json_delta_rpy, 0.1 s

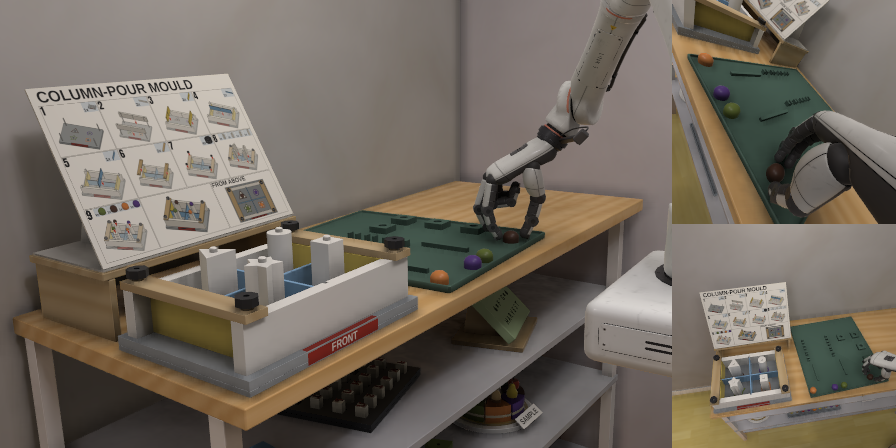R 530 -358 33, 0 0 -100, 87 49 0, 34, tips 22 39 176, 34 94 178, 9 95 178, -14 57 94, -31 55 85. Base. Camera -125 1073 426, 60 -77 -23, -79 -61 -4

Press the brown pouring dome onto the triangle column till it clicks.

{"arm": {"position": {"x": -0.2, "y": 0.5, "z": 0.0}, "grip": 0.27}}
